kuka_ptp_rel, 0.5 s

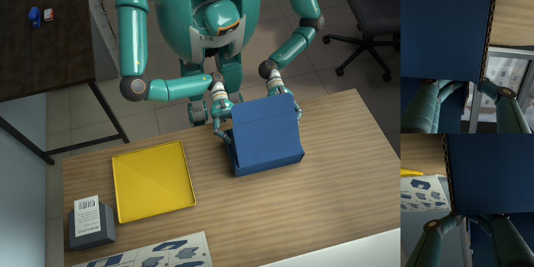R joints 63 28 -98 108 -33 -102 21, 482 -46 878, 100 -1 -7, 1 100 1, 0, tips 0 -7 144, 12 6 146, -12 7 146. L joints 14 34 -46 117 -56 -57 -5, 478 165 877, 100 2 -7, -2 100 -4, 11, tips 0 15 145, 12 -14 146, -12 -14 146. Torso joints 481. Base. Camera 924 -196 1774, -48 5 -88, 22 97 -6

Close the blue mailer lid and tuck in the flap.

L: PTP_REL {A1 -6.97, A2 3.88, A3 -0.84, A4 7.47, A5 -3.91, A6 -1.40, A7 0.86}
L: GRIP(19.8)
L: SET_thumb({thumb_x 0.0, thumb_y 3.1, thumb_z -0.1})
L: SET_index({index_x 0.0, index_y -3.1, index_z -0.1})
L: SET_middle({middle_x 0.0, middle_y -3.4, middle_z 0.1})
